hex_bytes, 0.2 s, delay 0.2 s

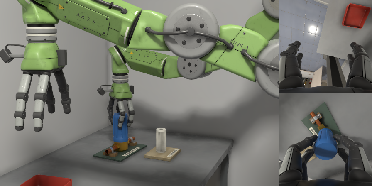R -71 342 1365, 0 100 0, -51 0 86, 41, tips 19 -28 147, 18 29 147, -18 28 147, -18 -27 147. L -194 174 753, 0 100 0, 17 0 98, 126, tips 18 74 147, 18 -74 147, -18 -74 147, -18 74 147. Base. Camera 1318, 0 17 99, 100 0 0

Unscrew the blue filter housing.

7FD7FA80B7EE7F23E3D08800800800800800800800800800800800800800800800800800800000800800800800800800800800800800800800800800800
